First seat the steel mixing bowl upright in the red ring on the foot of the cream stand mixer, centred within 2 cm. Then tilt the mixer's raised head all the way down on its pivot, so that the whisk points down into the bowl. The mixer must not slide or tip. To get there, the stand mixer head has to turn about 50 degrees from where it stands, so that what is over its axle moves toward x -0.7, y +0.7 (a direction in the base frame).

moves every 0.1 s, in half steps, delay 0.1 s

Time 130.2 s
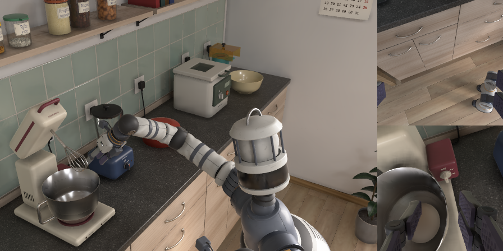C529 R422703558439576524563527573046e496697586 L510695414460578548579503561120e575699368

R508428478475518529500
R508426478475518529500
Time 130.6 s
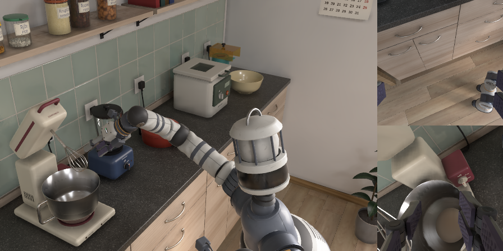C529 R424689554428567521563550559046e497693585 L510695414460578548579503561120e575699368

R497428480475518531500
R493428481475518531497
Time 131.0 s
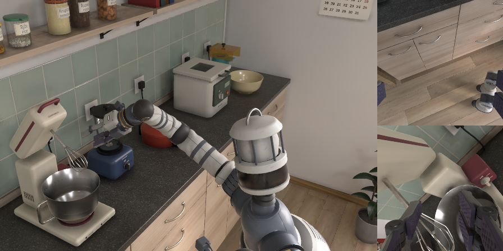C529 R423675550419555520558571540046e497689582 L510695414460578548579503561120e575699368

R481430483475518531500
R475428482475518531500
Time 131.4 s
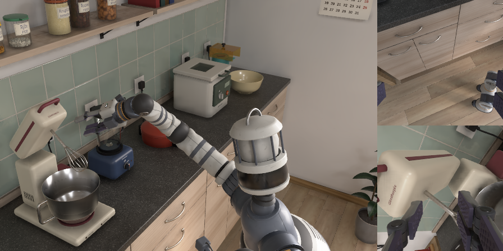C529 R419661546412542521546586520041e496684576 L510695414460578547579503561120e575699368

R467428484477518532500
R467430484477518530500
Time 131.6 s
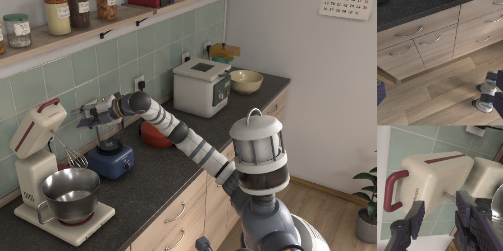C529 R415652544409534524537593507038e495680569 L510695414460578547579503561120e575699368

R467434484477518528500
R473444486480514526500
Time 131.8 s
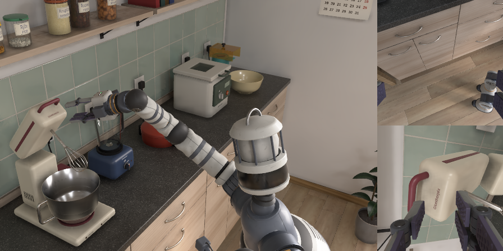C529 R413647543408529527530595500038e495679566 L510695414460578547579503561120e575699368

R480458489487510520500
R489474496492506514497
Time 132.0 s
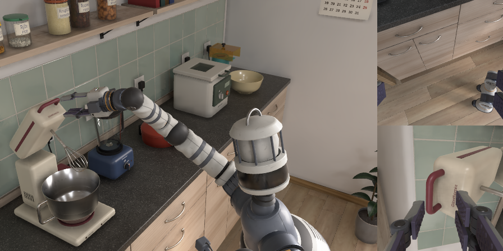C529 R410642542407524529523597492038e495677561 L510695414460578547579503561120e575699368

R493488497497504507500
R498496500
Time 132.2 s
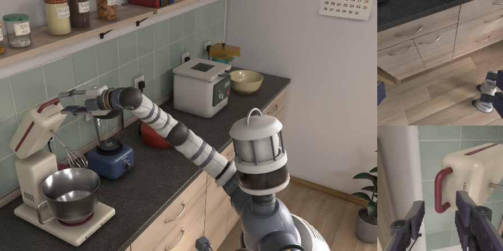C529 R409640541407521531519598489038e495676558 L510695414460578547579503561120e575699368

hold
hold
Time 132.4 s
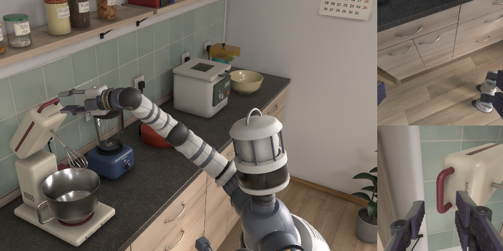C529 R409640541407521531518598490038e495676558 L510695414460578548579503561120e575699368

hold
hold
R485504505
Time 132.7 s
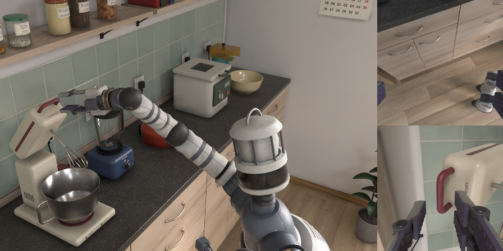C529 R409640541407521531518598490035e495676558 L510695414460578548579503561120e575699368

R467508510
R452512515
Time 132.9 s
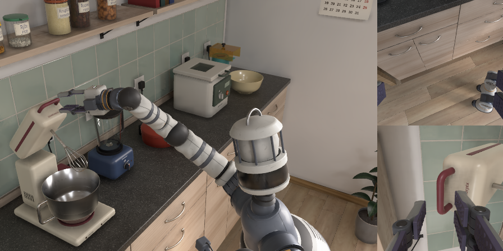C529 R406640542407521531519598490035e494676557 L510695414460578548579503561120e575699368

R448512517
R454510516
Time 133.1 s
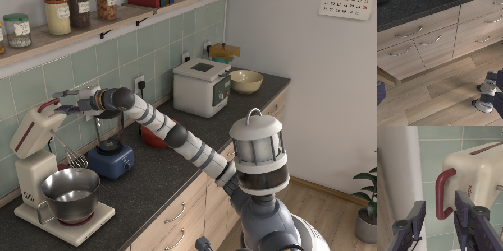C529 R402641543407521531519598489035e494676556 L510695414460578547579503561120e575699368

R462508513
R477504508
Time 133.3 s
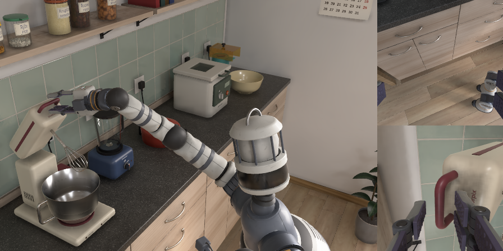C529 R398642545407521531519598489035e493676553 L510695414460578547579503561120e575699368

R490502504
hold
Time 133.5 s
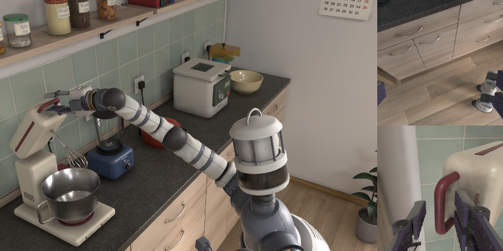C529 R396643546407521531519598489035e493676551 L510695414460578547579503561120e575699368

R500500500500500502473
hold
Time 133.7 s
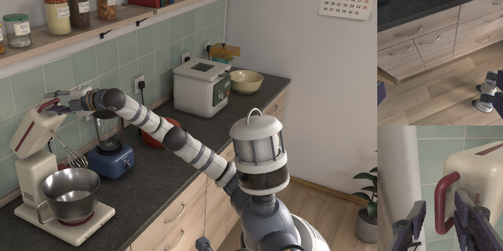C529 R396643546407521531519598490035e493676551 L510695414460578548579503561120e575699368

R500500500500500500500
hold
